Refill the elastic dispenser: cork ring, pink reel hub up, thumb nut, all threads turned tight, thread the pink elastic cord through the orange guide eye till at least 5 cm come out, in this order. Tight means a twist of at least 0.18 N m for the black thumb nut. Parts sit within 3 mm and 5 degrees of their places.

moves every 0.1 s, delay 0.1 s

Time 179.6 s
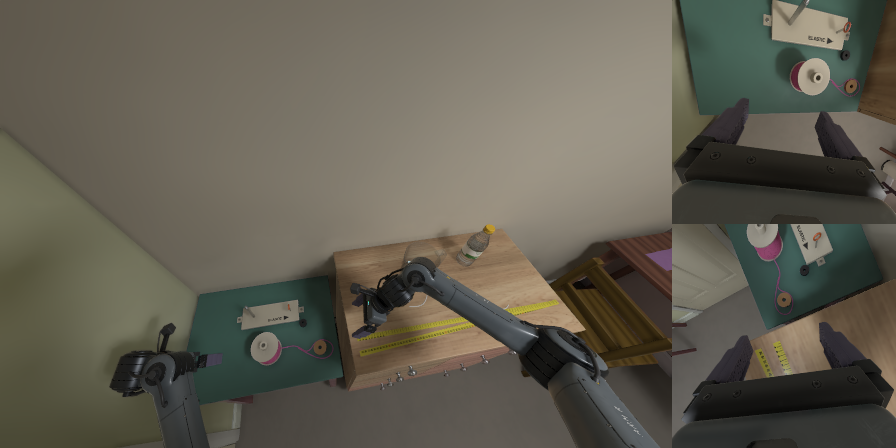C550 R518692309454589492505511599094e607621269 L401701280520595524597478505094e450655209

hold
R500494500
R500485500
R500474501
R500467500e507482509
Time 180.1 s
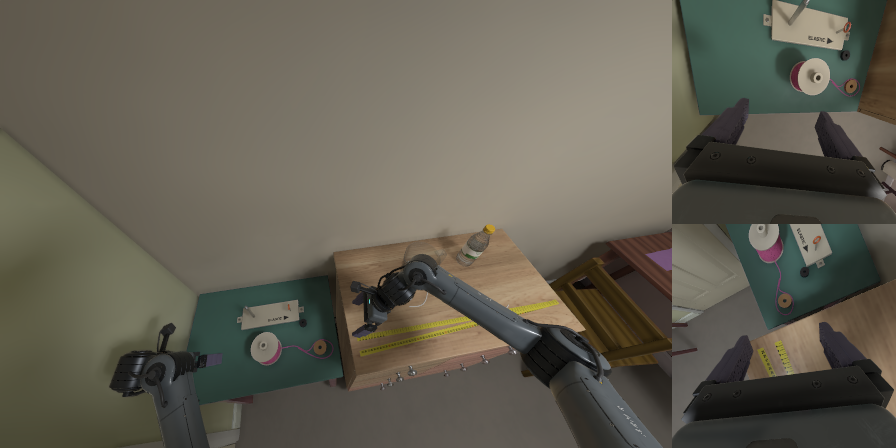C550 R518688309454589493505511599094e607620269 L401701280520595524597478505094e450655209

R500469500e508477511
R501476500e507479510
R500486499e504486507
R500494500
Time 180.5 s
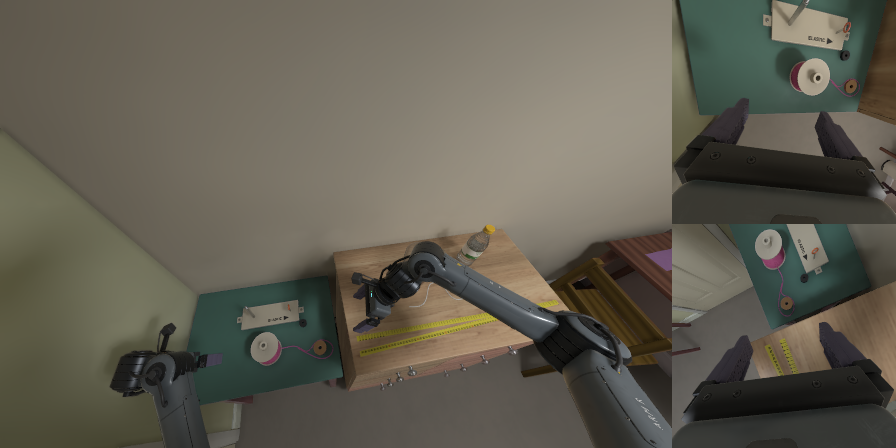C550 R518676309454589493505511599094e610612273 L401702280520595524597478505094e450655209

hold
hold
hold
B502497494
B506491481
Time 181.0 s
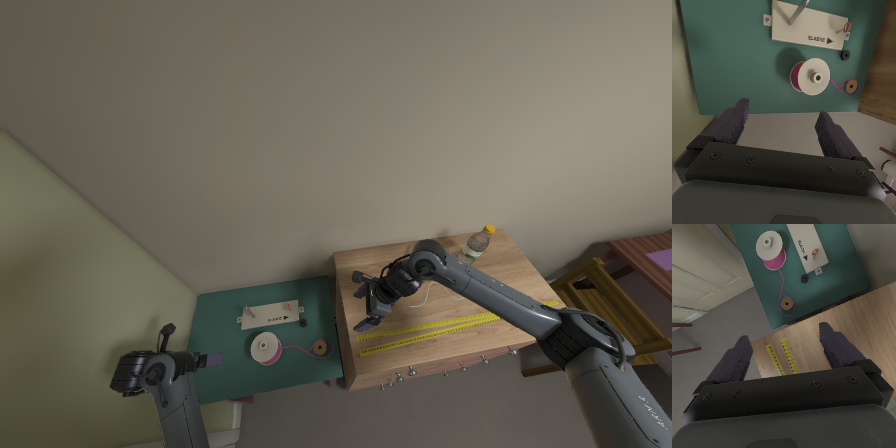C550 R518675309454589492505511599094e611610274 L401701280520595524597478505094e450655209

B512482463
B516475449
B519471442
B519471442
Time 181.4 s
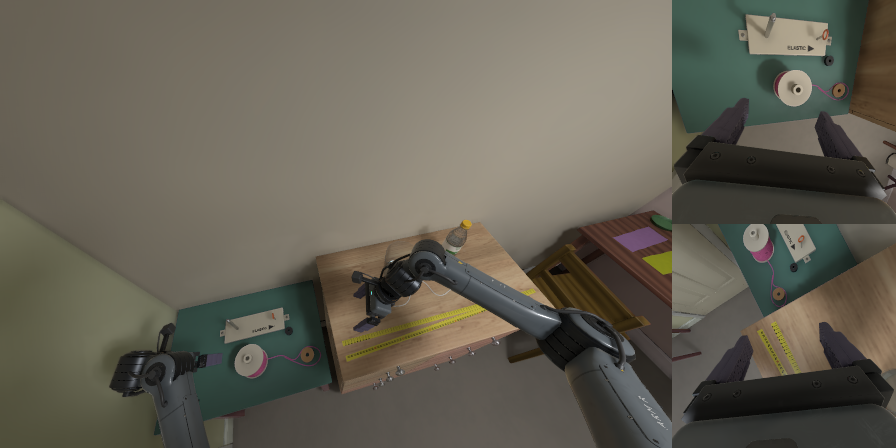C550 R523677313454589494508511599094e614612276 L404703288521595524598478502094e452657216

B516474448
B512481461
B506490478
hold
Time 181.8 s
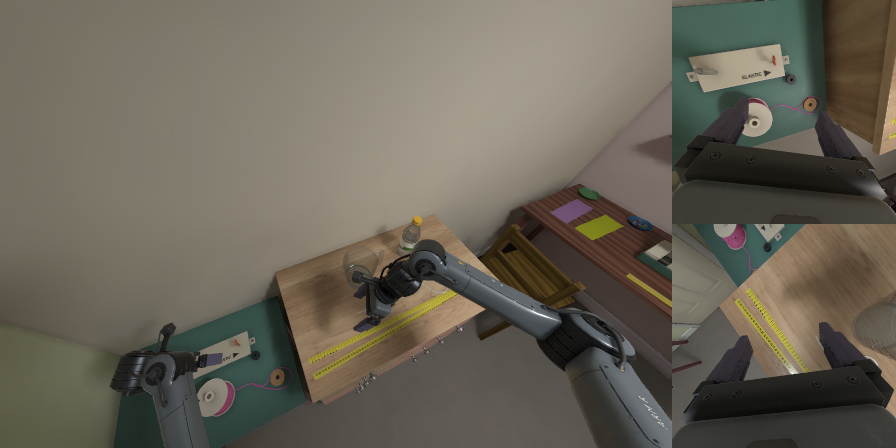C550 R519674310454589493507511599094e610609273 L401701284521595524597478503094e448654211

hold
hold
hold
hold
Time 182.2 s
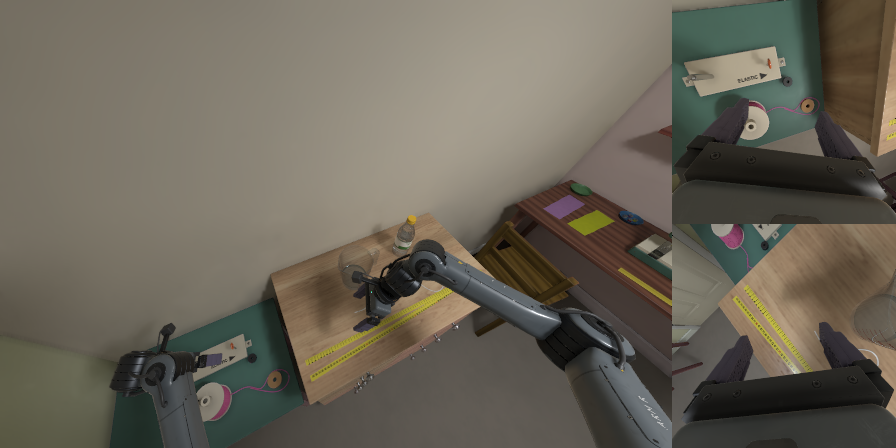C550 R514676306454589493506511599094e606611270 L396702278520595524597478504094e445656207

hold
hold
R500505500e500505500 L500505500e500505500
R500513500e500513500 L500513500e500513500
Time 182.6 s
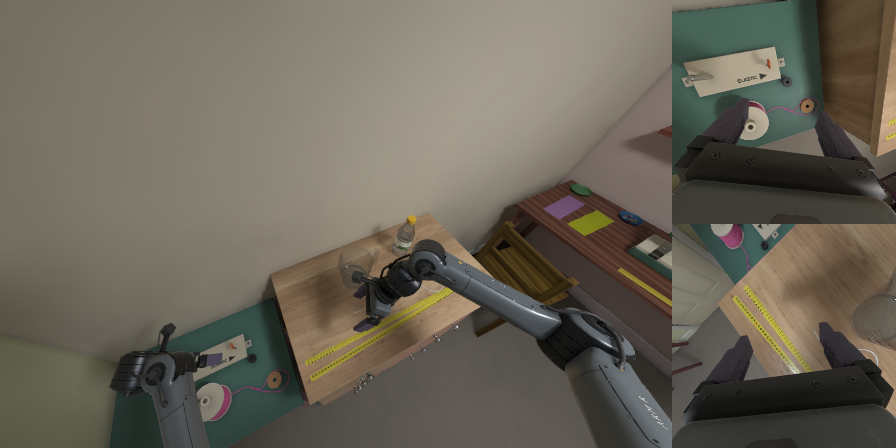C550 R514676306454589493506511599094e606611270 L396702278520595524597478504094e445656207

R500520499e500519500 L500520500e500519500
R500524500e500522499 L500524500e502520502
R500524501e500522499 L500524500e503520502
R500522500e500521500 L500522500e502520501
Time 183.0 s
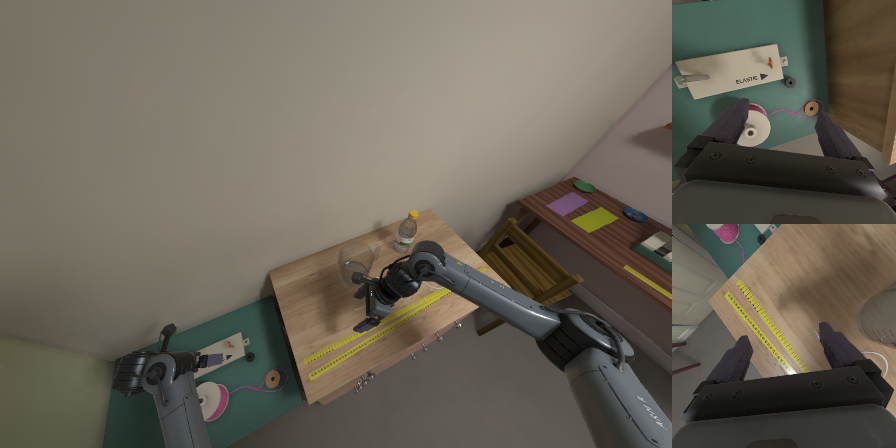C549 R517677310454589492505511599094e610611275 L400704281520595524597478505094e450655211

R500521500e500521500 L500521500e500520500
R500519500e500520500 L500519500e499520499
R500514500e501518501 L500514500e496521497
R500506500e501510501 Le496514496
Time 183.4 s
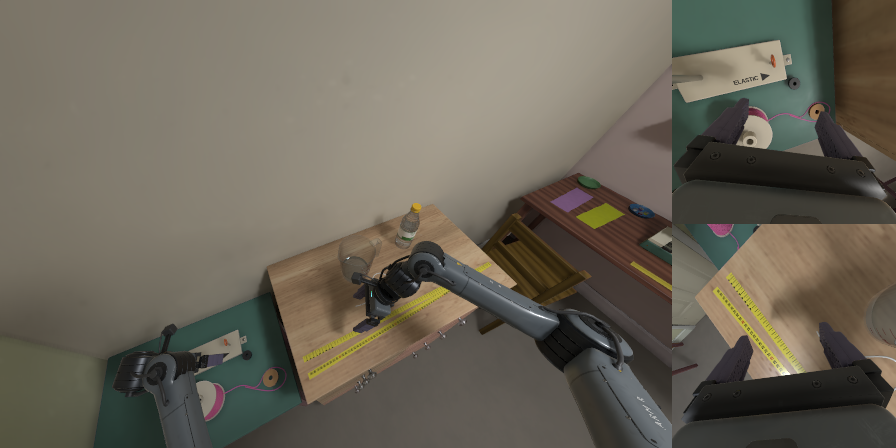C550 R517678310454589492505511599094e609611275 L399704282520595524597478505094e450655212

hold
hold
hold
hold
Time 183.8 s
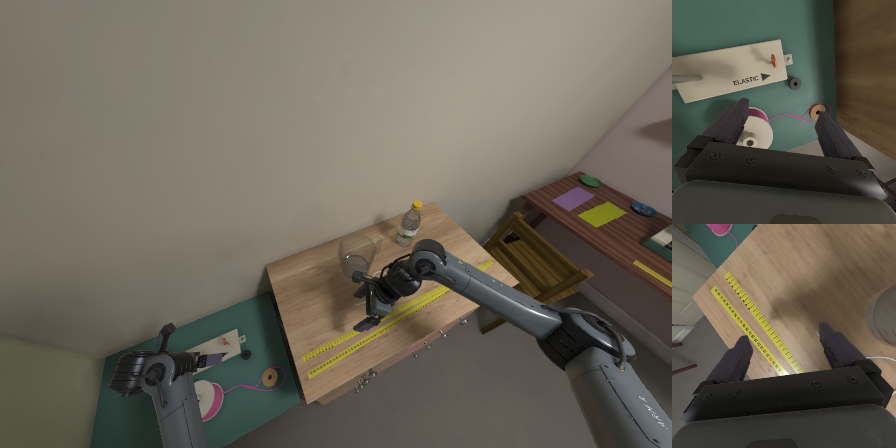C550 R519673310454589493506511599094e611609275 L401700282520595524597478504094e450654210

L496503499500508505483
L492506497501518510500
L488509495501531516500
L485511494500541521500
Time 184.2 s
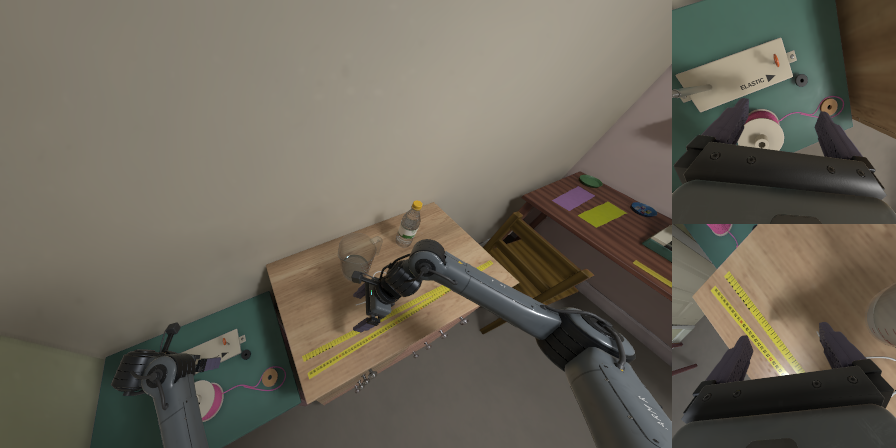C550 R519673310454589493506511599094e611609275 L399702281515597521598489485094e450654209

L484511494499545522500
L485509496498546521500
L486507498496547521500
L487506499495547521500
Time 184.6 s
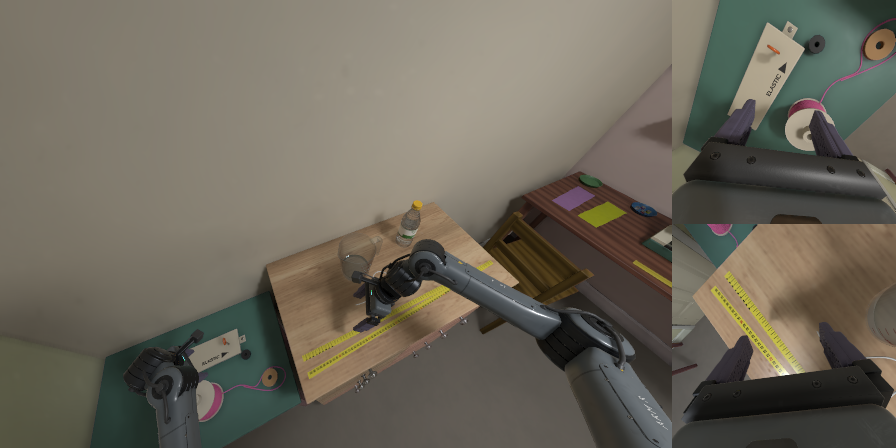C550 R519673310454589493506511599094e611609275 L392706279494599515564515425077e448655201

L488505500494546519500
L490505501493546519500
L492504503491547519500
L495503503490547518500
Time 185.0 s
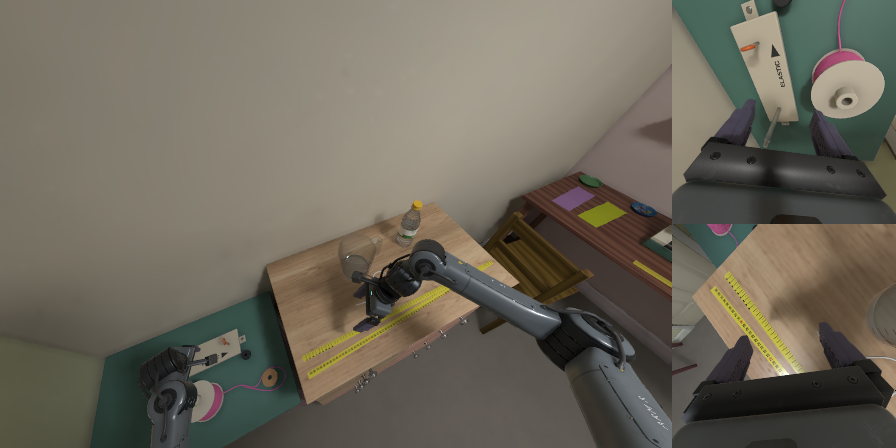C550 R519673310454589493506511599094e611609275 L387709279475595516492514401077e438655189

L497503505489546518500
L499503506489546519500
L501503506488545519500
R500500500 L504503506487545518500
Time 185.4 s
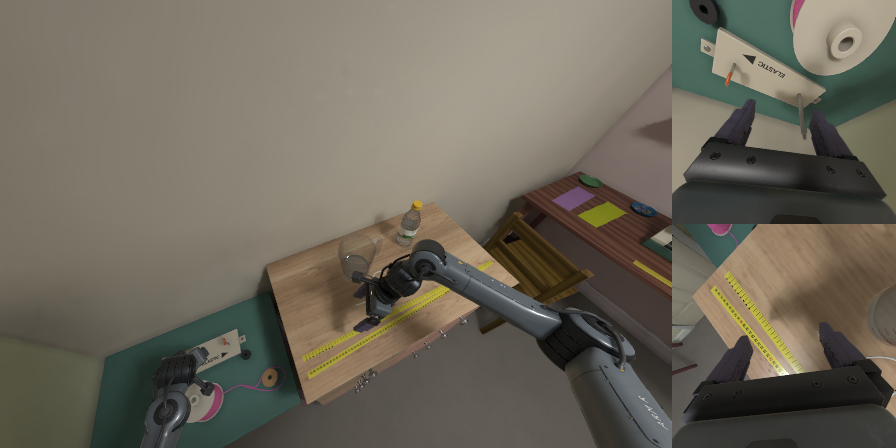C550 R519673310454589493506511599094e611609275 L386710282461589523428486432077e420651180

L507504507487545519500e448473503
L510504508487545520500e447469511
L512505507486544520500e454468519
L516506507486544520500e463470524
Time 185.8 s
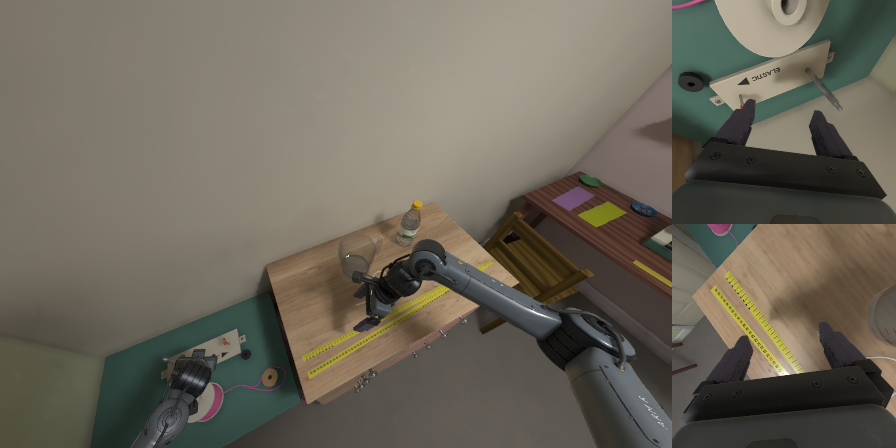C550 R519673310454589493506511599094e611609275 L390712285454582534412452498077e397638182

L519507505486544521500
L521508503486544522500
L524510502486544523500
L527511501487543524500
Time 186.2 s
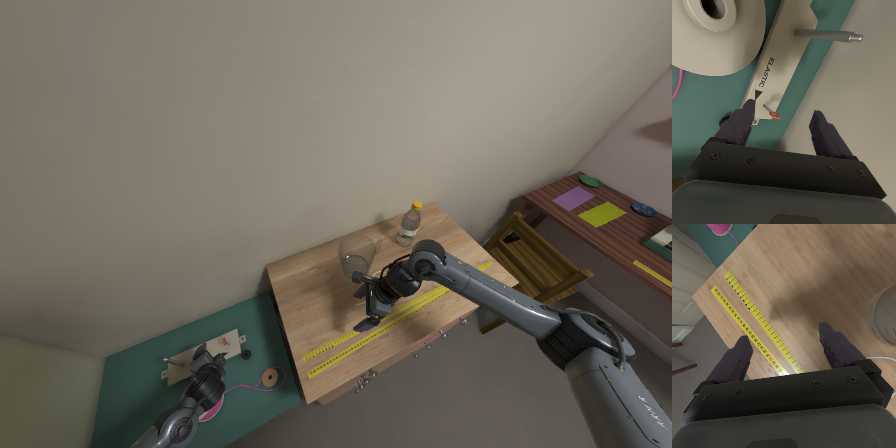C550 R519674310454589493506511599094e611609275 L398715287456576548453435560077e383627193

L531512498488543524500
L534513496488544525500
L536514494490544526500
L539515493491544526500
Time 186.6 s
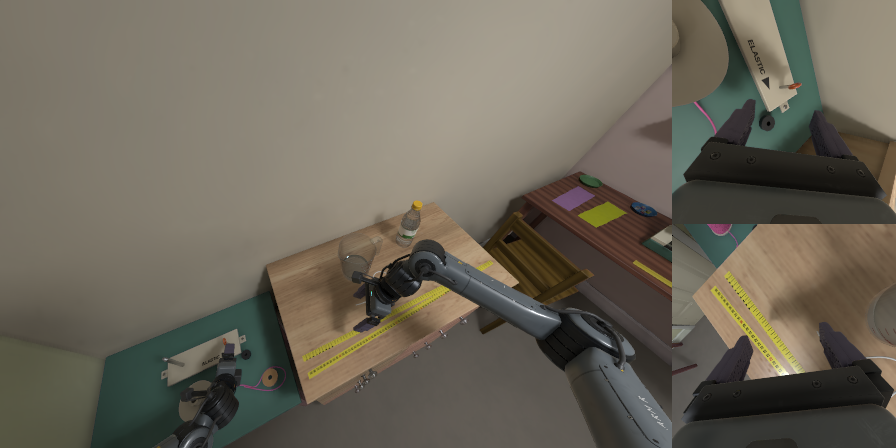C550 R519674310454589493506511599094e611609275 L412720286465570562527444578077e382624204

L541516489493543527500
L543516486495543527500
L546517482496543527500
L544517481498541526500
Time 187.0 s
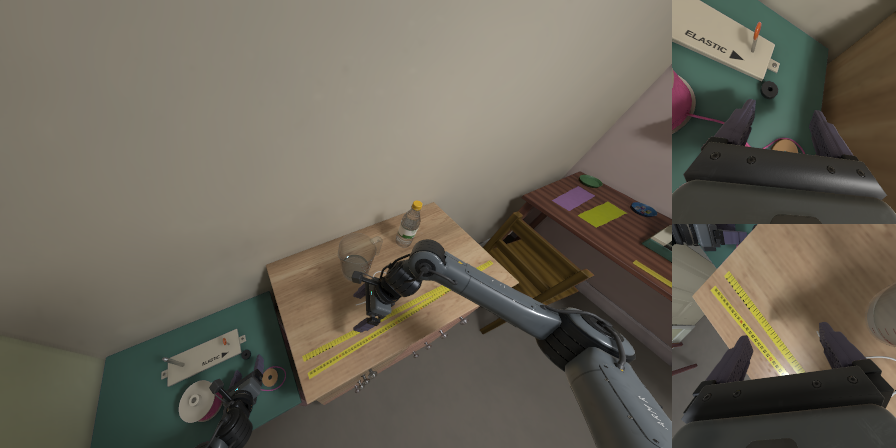C550 R519674310454589493506511599094e611609275 L431727281483566573587475543077e387628212

L533513485500530519500
L519507490501517511500
L508503496500508505500
hold
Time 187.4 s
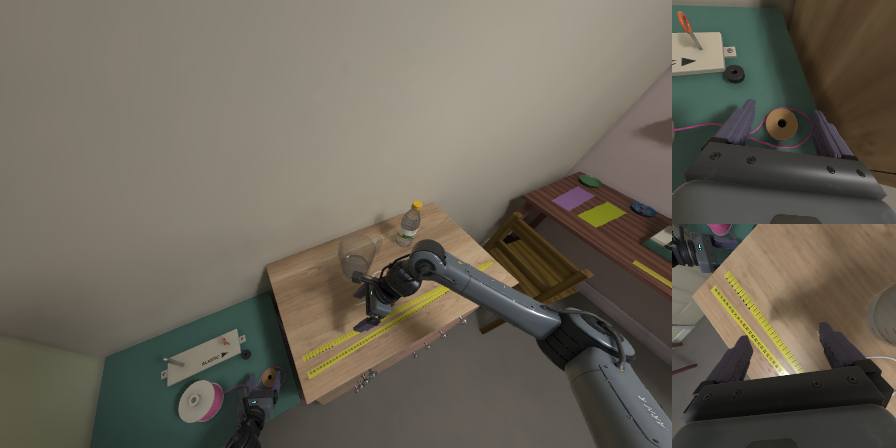C550 R519674310454589493506511599094e611609275 L443732275496563577600500505077e394632217

L500500500500500500500
hold
hold
L500509503500500500491
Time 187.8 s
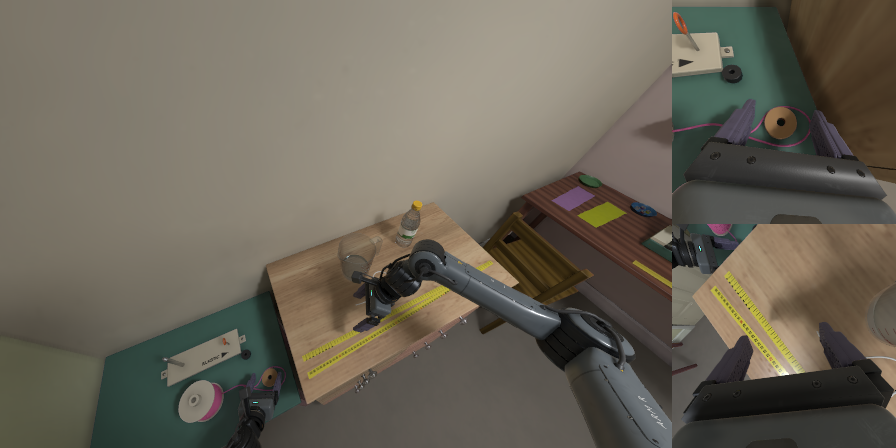C550 R519674310454589493506511599094e611609275 L443732275497563577600500504077e394632217

L500517505
L501518504
L501515502
L500509500
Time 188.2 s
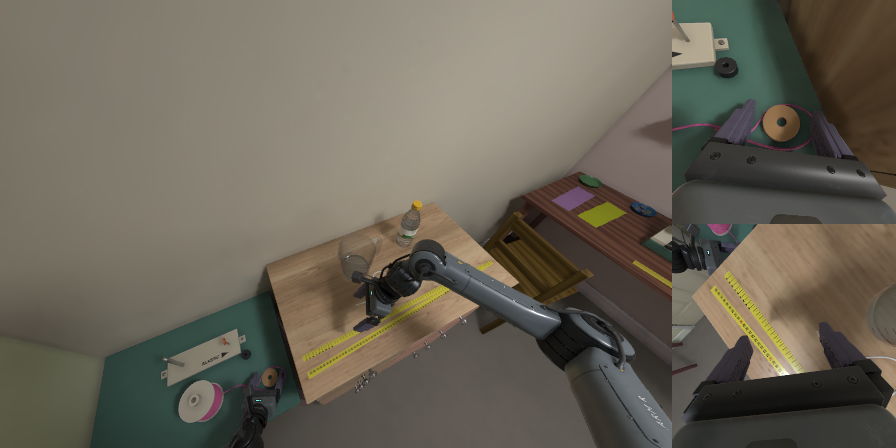C550 R519674310454589493506511599094e611609275 L443738277497563577600500504076e397635217

hold
hold
L499500500500500500483
hold
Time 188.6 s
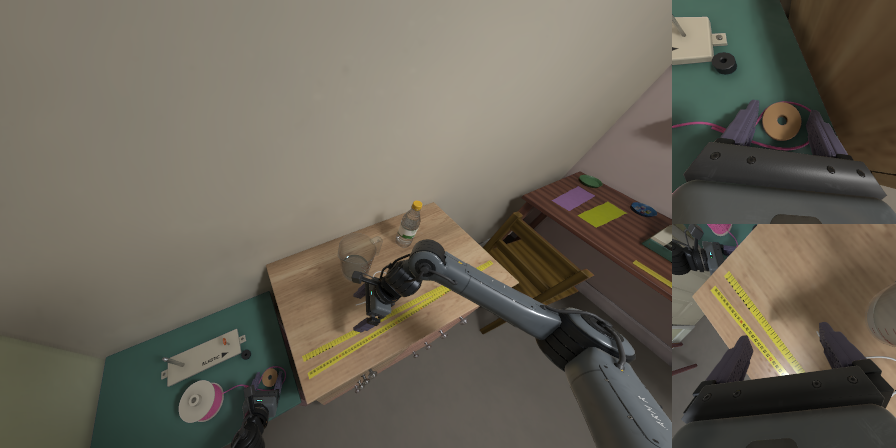C550 R519674310454589493506511599094e611609275 L443740277497563577600500504061e399636217

L500500500
hold
L500500500500500500497
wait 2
L500488500500499500500e493494505
L500474500500497500500
L498461501500495500500
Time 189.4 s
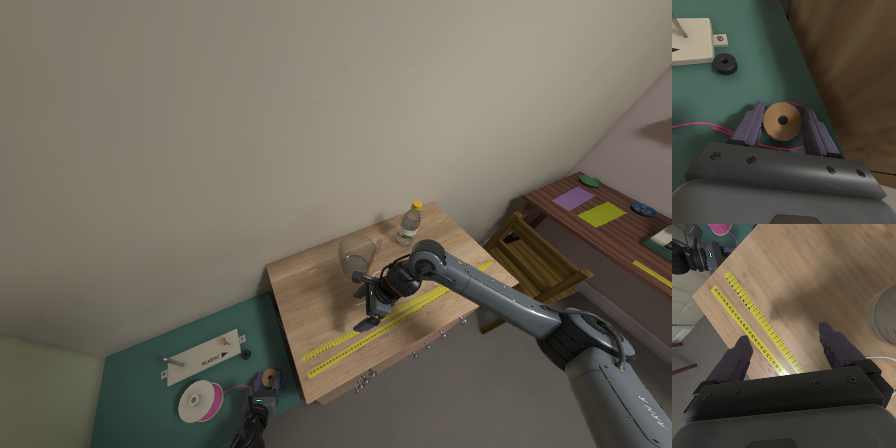C550 R519674310454589493506511599094e611609275 L444738277496563577600500505054e398635218

L497452500500494500500
L491449502500491500500
L481451504500486500500
L466463505500479500500e491489500
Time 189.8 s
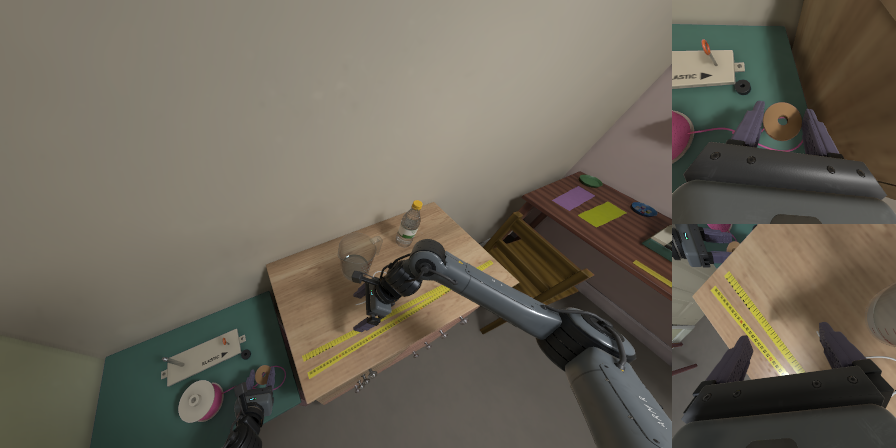C550 R519673310454589493506511599094e611609275 L441717277489564576599500515054e389627217

L452476506501472501500
L445487508501469501500
L442495506500468500500
L441497506500468500500
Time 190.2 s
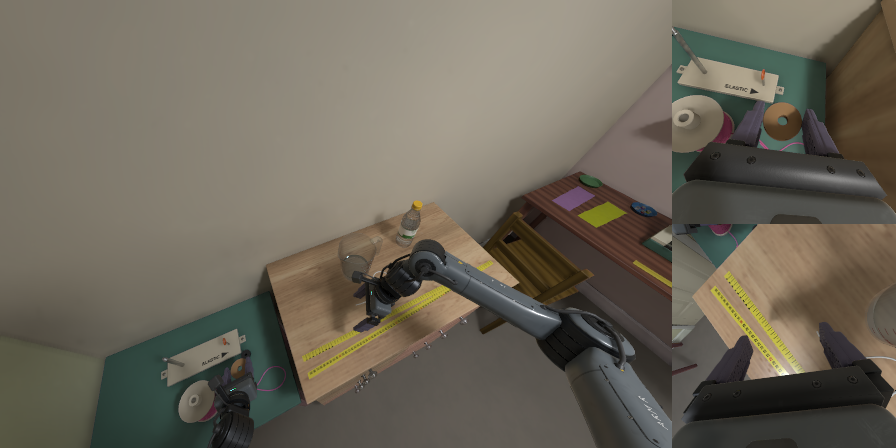C550 R519673310454589493506511599094e611609275 L423706280461564566586500551054e386624216

L442497506500468500500
L443496505500468500500
L444496505500468501500
L446496505500469501500
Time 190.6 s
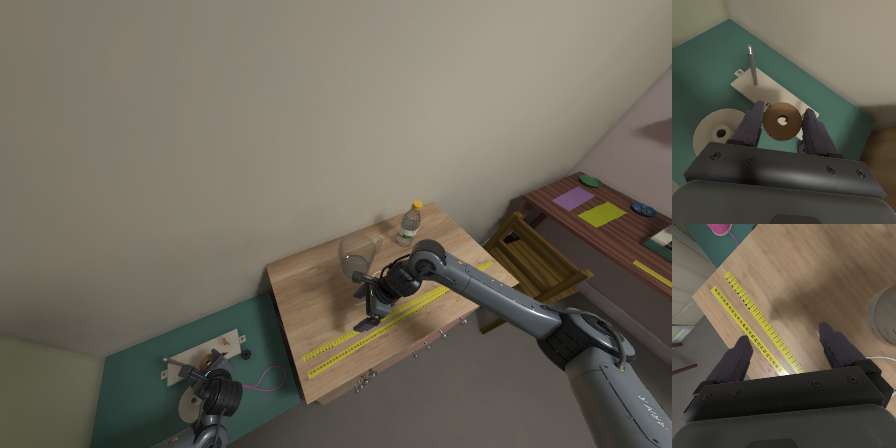C550 R519673310454589493506511599094e611609275 L397704282434564540552500586054e384625211

L450496504500471500500
L460497502500477500500
L473498502500484500500
L487498502501492500500
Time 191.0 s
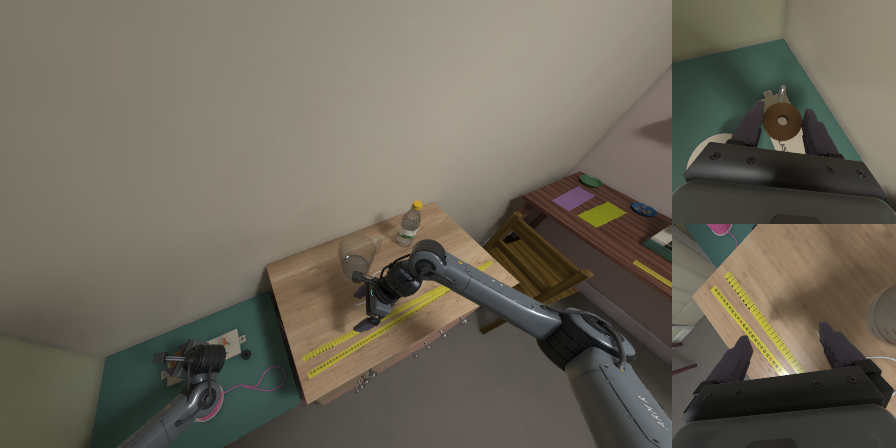C550 R519673310454589493506511599094e611609275 L375703283423563508511501599054e390631209

hold
hold
hold
L490500501
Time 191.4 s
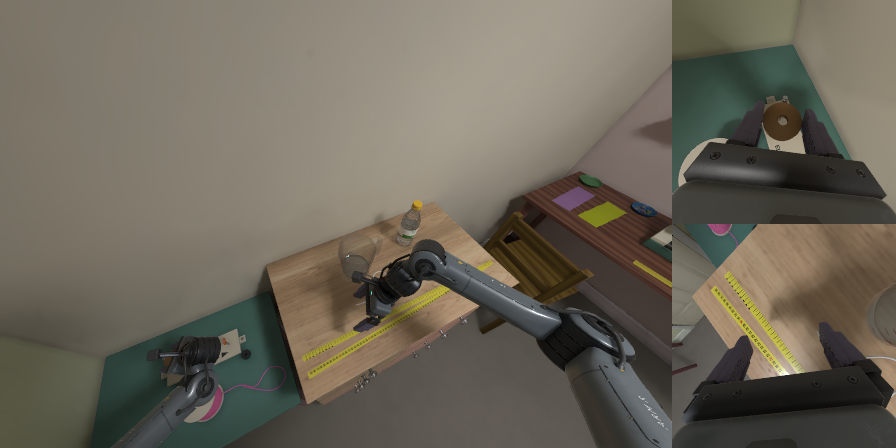C550 R519673310454589493506511599094e611609275 L372702283423564503504500600054e391632209

L479501501
L474502501
L475504501
L484509501e511510496
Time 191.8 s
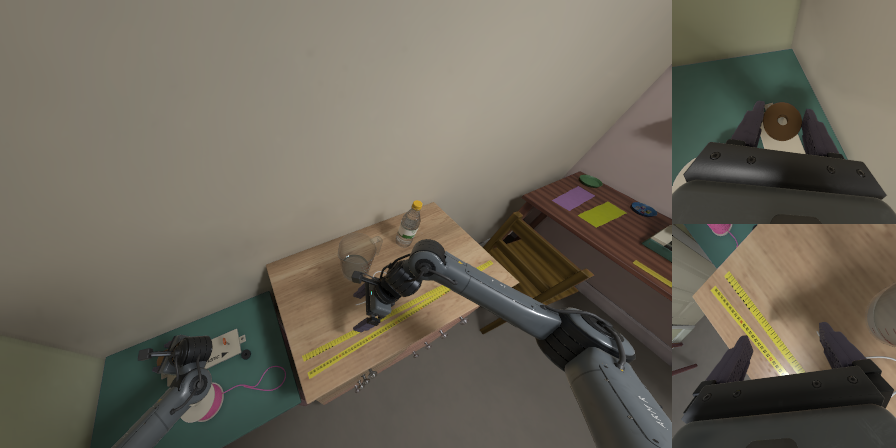C550 R519673310454589493506511599094e611609275 L364703284423563503504500600054e392634206

L495513500
L500515500
L500516500
L500523501
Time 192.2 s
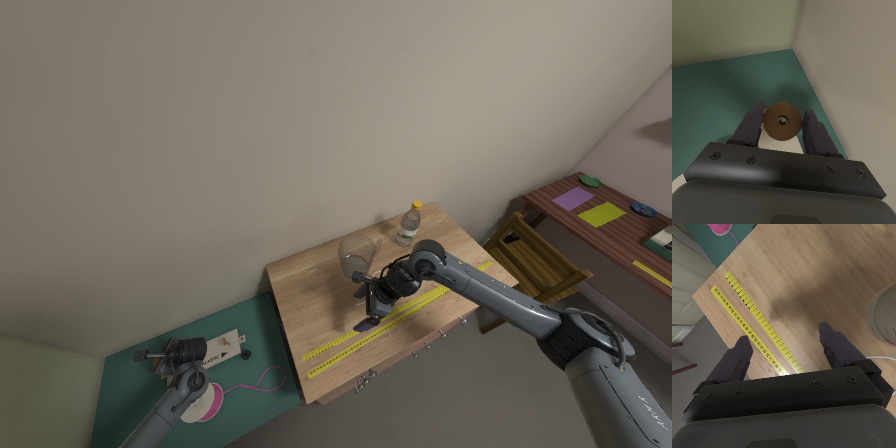C550 R519673310454589493506511599094e611609275 L360708284423564503504500600054e397638205

L501531500
L501535500
L500536500
L500535500
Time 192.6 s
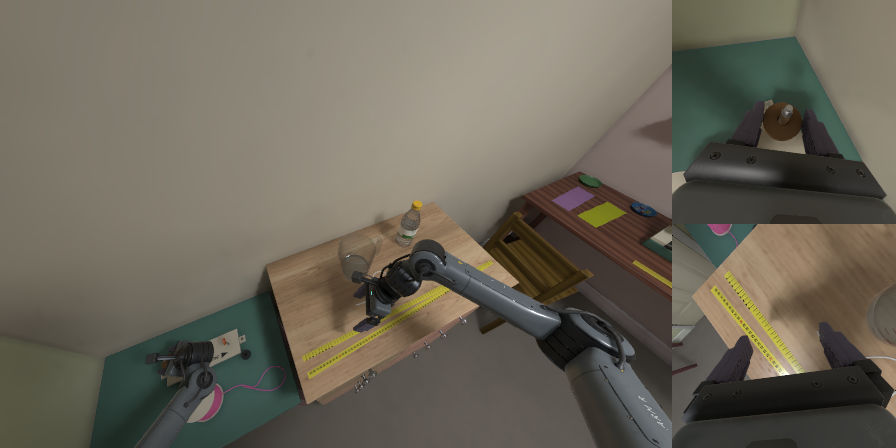C550 R519673310454589493506511599094e611609275 L360721284423563503504500600054e404642208

L501532500
L500524500
L500515500
L500508500
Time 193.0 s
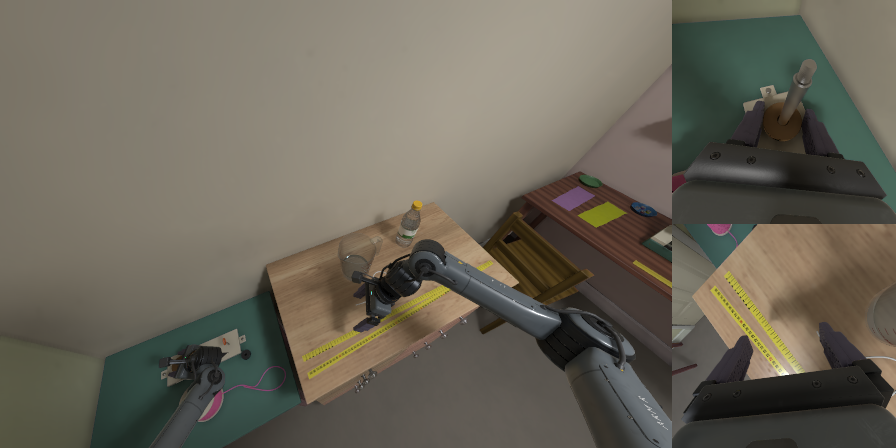C550 R519673310454589493506511599094e611609275 L360735284423563503504500600054e413645215

hold
hold
L500501500500500500513
hold
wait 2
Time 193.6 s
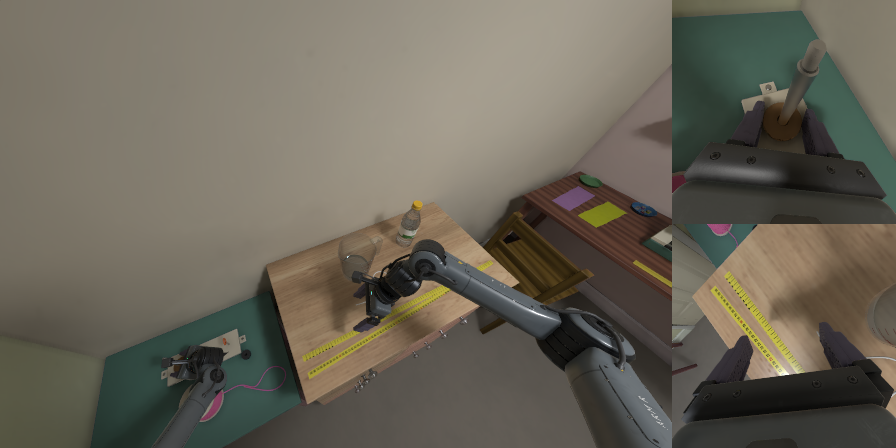C550 R519673310454589493506511599094e611609275 L360737284423563503504500600054e415645217

L500500500
hold
L500498500
L506489500500501500500
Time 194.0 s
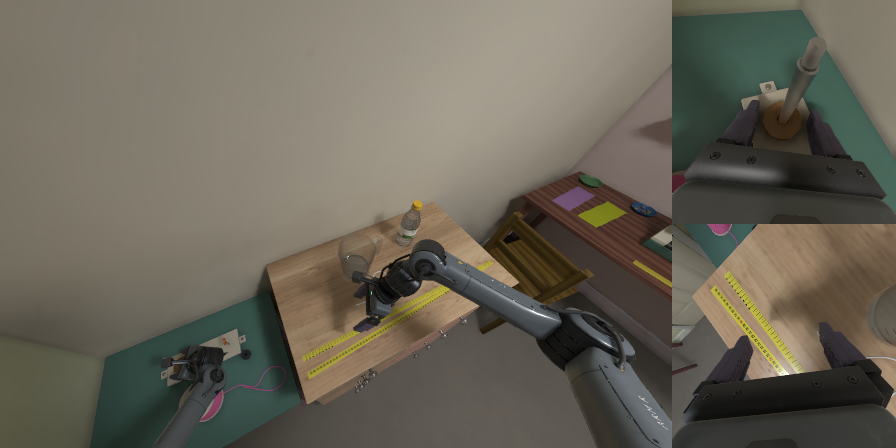C550 R519673310454589493506511599094e611609275 L360737284423563503504500600067e415645217

L512478499500502500500
L519468496500504500500
L526462493500508500488
L529463485500515500500e465485466
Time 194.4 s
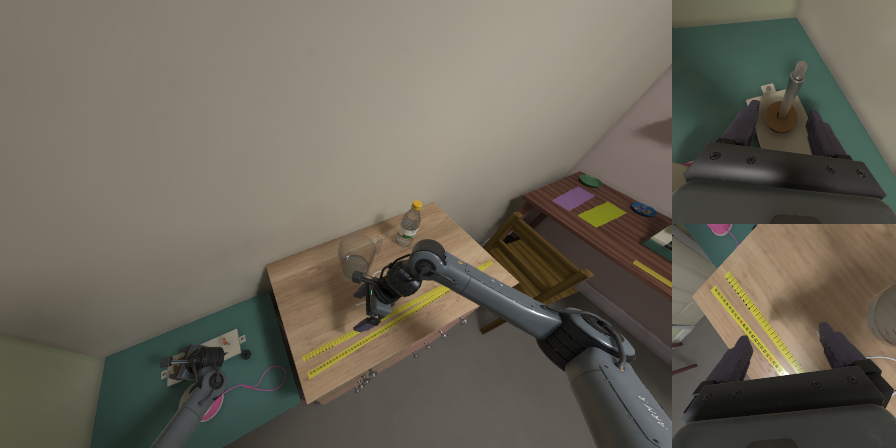C550 R519673310454589493506511599094e611609275 L365728284423563506507500600067e408644209

L530468477499522500500
L530476469499527501500
L530482466500530501500
L530490464500531500500
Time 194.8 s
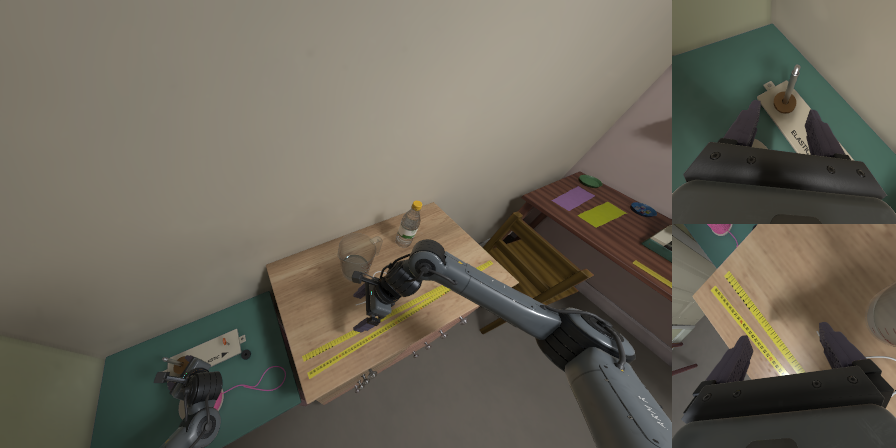C550 R519674310454589493506511599094e611609275 L378713275428563529538500593057e391635193

L529497465500530500500
L524502473500524500500
L518504482500516500500
L509503491500508500500
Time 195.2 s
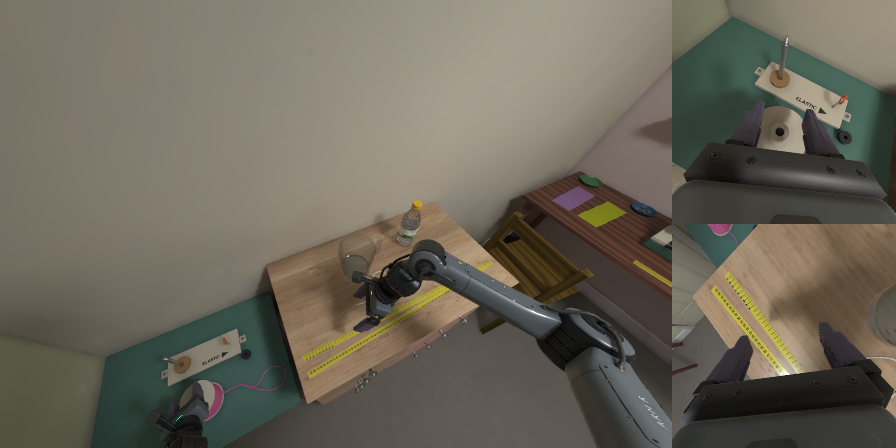C550 R519674310454589493506511599094e611609275 L391711260447563556573500569055e380622181

L503502496500503500500
L500500500
hold
hold
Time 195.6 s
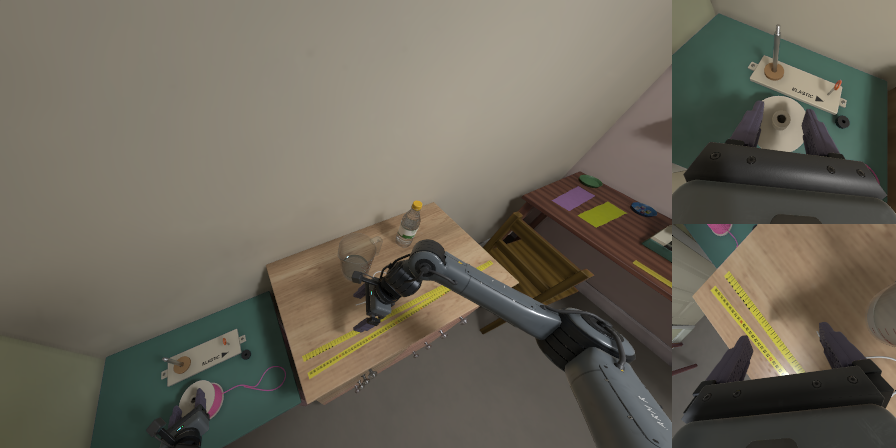C550 R519674310454589493506511599094e611609275 L393712258451563560578500563055e380621179

hold
L497509503500500500488
L495518506
L497520505
L499517502
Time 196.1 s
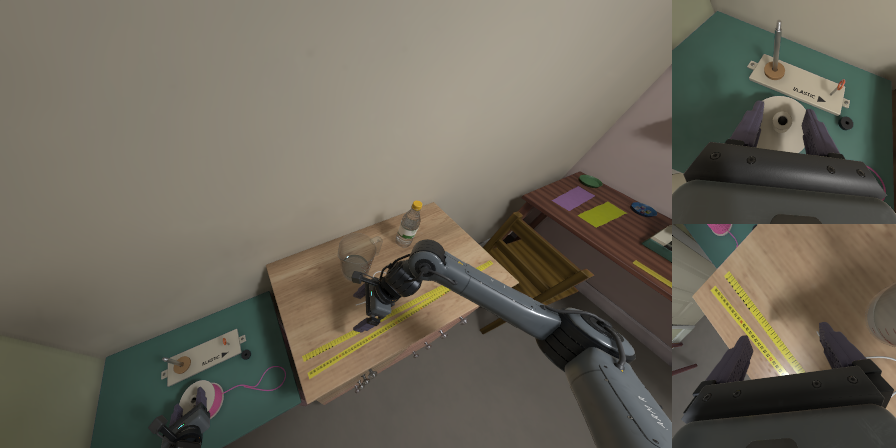C550 R519674310454589493506511599094e611609275 L392716259451563560578500563055e381623180

L500510500
L500503500
hold
L499500500500500500483
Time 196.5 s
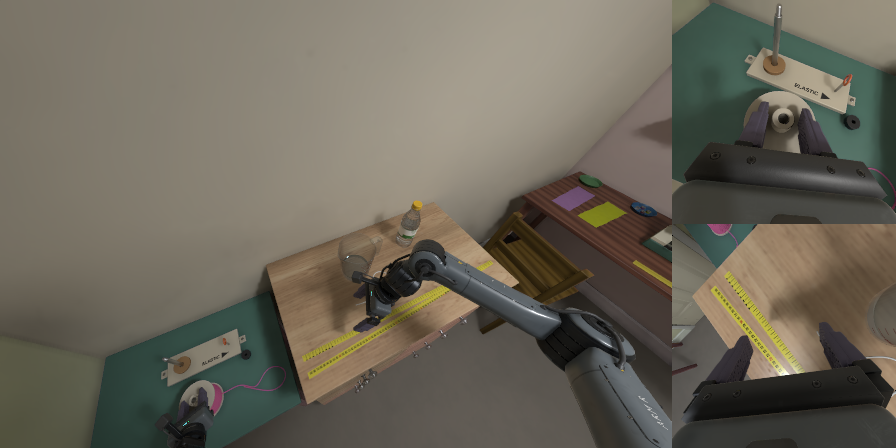C550 R519674310454589493506511599094e611609275 L392721260451563560578500563043e383625181

L500500500
hold
hold
L500500500500500500497
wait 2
L500489500
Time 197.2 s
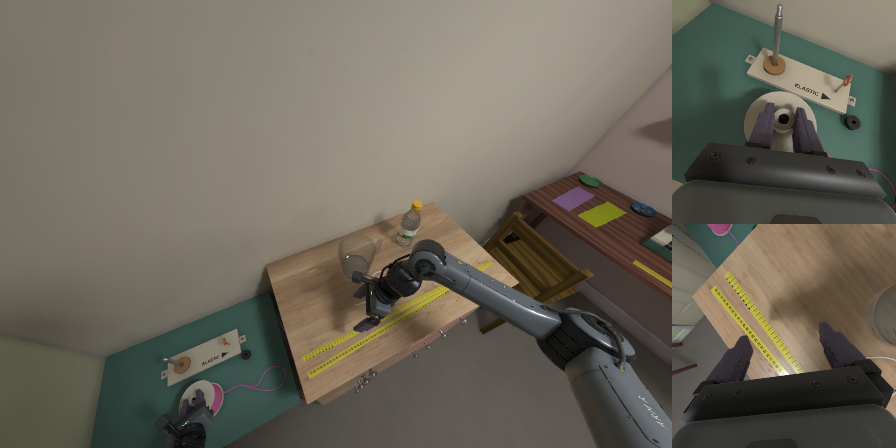C550 R519674310454589493506511599094e611609275 L391721260451563560578500563028e383625181

L499477501
L494466505
L491458508500499500500
L485457513
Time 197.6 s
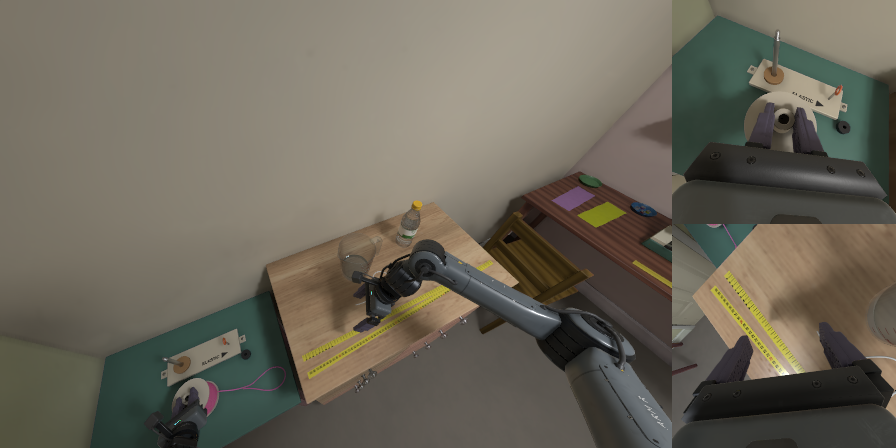C550 R519674310454589493506511599094e611609275 L390709261451564560577500563028e379620180

L479461518501498500500
L473465523
L470470525500498500500
L469473525500498501500
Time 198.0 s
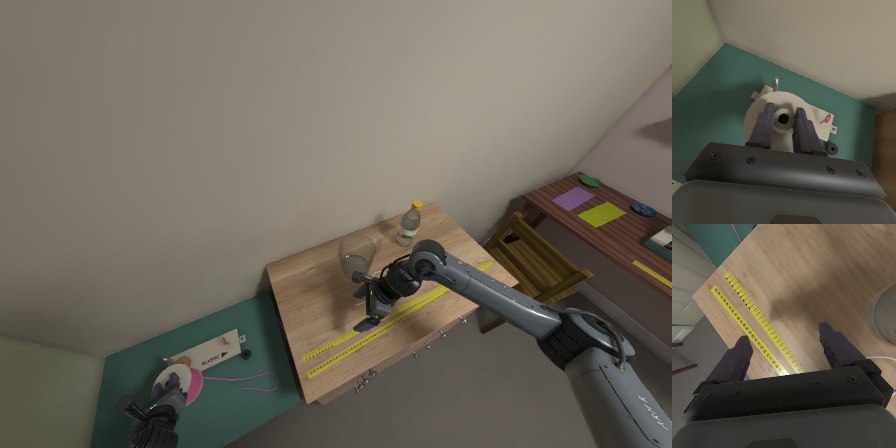C550 R519674310454589493506511599094e611609275 L380693269450564559576500565028e370606181

L471476524500498501500
L477482519500498500500
L485487512
L493493506
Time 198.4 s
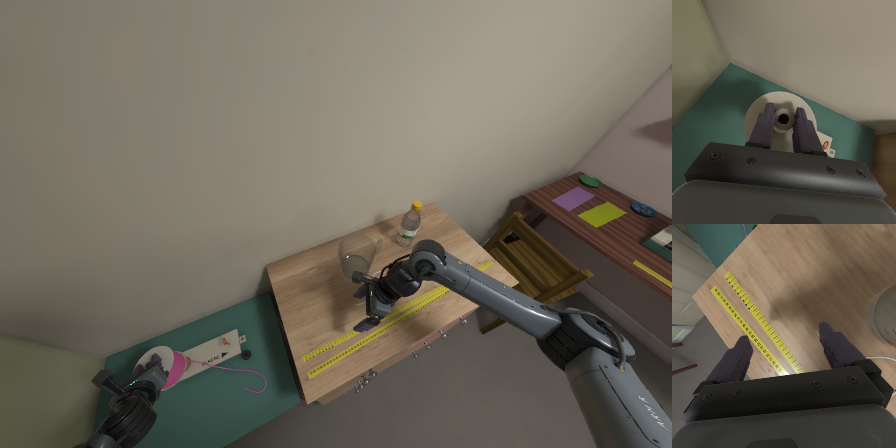C550 R519674310454589493506511599094e611609275 L369684279448564557574500568028e366595183

hold
hold
hold
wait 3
L491500507
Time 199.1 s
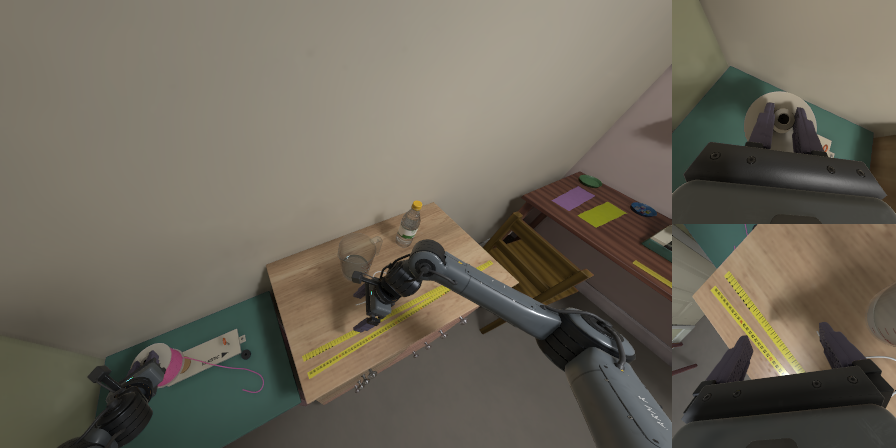C550 R519674310454589493506511599094e611609275 L368683280448564557574500568028e365594184

L483501514
L481503516
L486507512
L493512506
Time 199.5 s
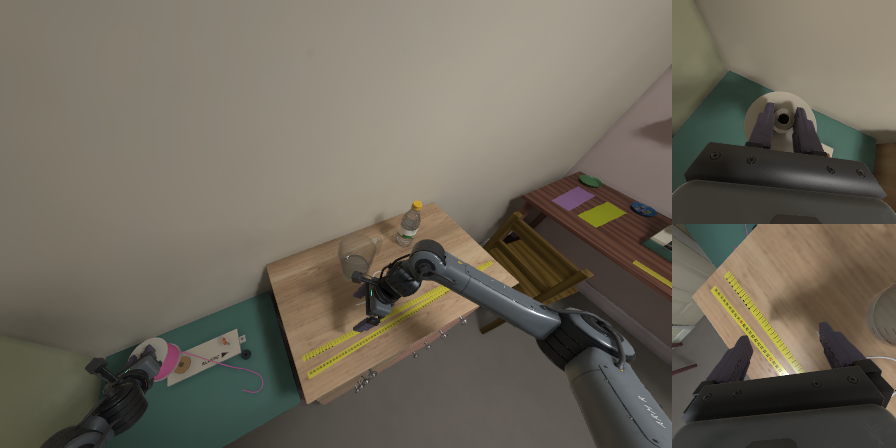C550 R519674310454589493506511599094e611609275 L362684284448564557574500567028e366595185

L498515502
L500518500
L500522500
L500530499
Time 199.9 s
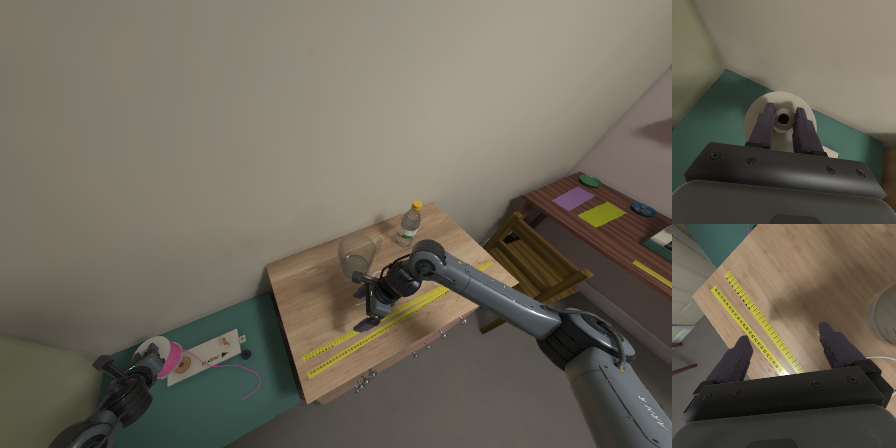C550 R519674310454589493506511599094e611609275 L360691286448564557574500567028e368601186

L500536499
L501538500
L500535500
L500526499
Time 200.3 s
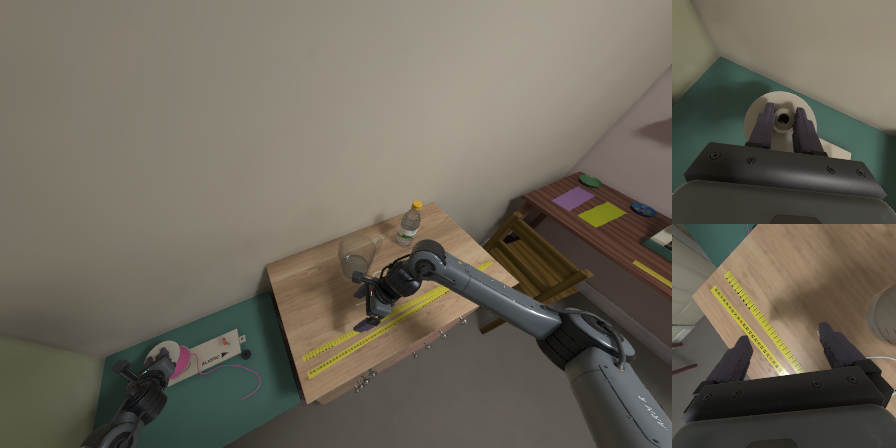C550 R519674310454589493506511599094e611609275 L360706286448563557574500567028e373613188

L500516499
L500507500
hold
hold
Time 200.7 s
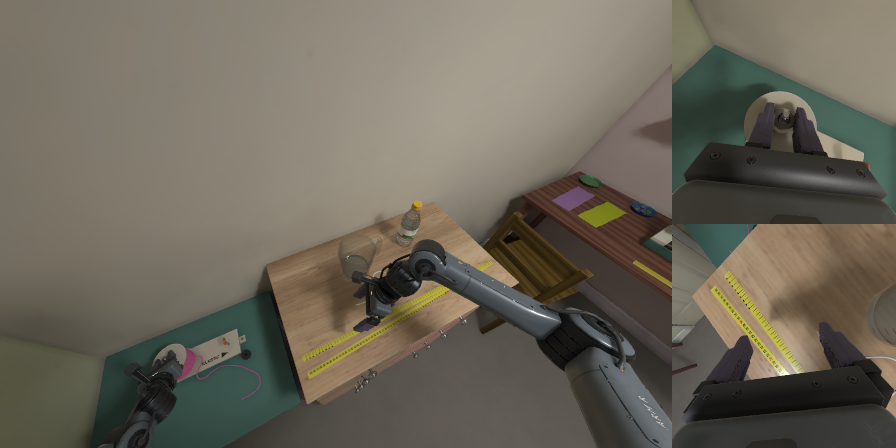C550 R519674310454589493506511599094e611609275 L360715286448563557574500568028e377619190

L500501500500500500517
hold
hold
hold
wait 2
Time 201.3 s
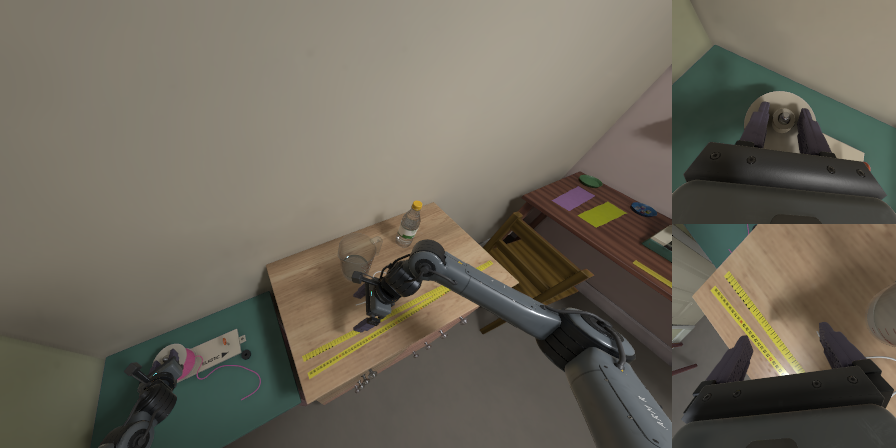C550 R519674310454589493506511599094e611609275 L360715286448563557574500568045e377619190

L501494498500499499500
L503483496501498498500
L508475496503493493506
L517475496507486484500
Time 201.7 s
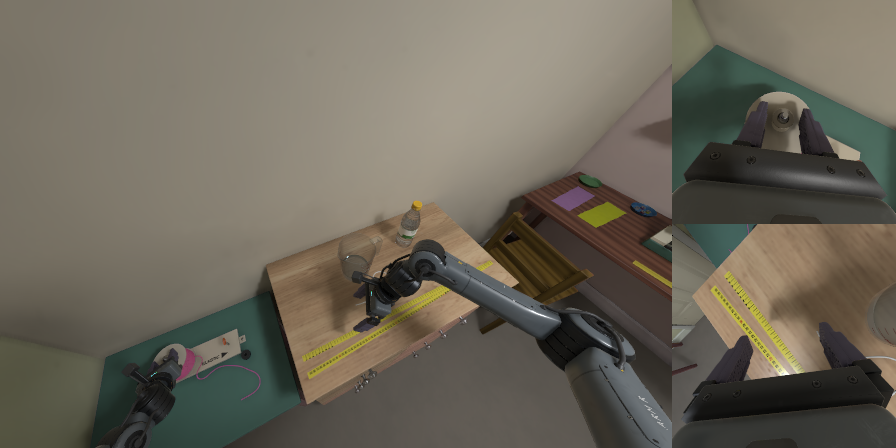C550 R519674310454589493506511599094e611609275 L361712285448564557573499569045e375616189

L525484499510478476500
L528499503511471471500
L530508506511467469500
L531510506510465470500
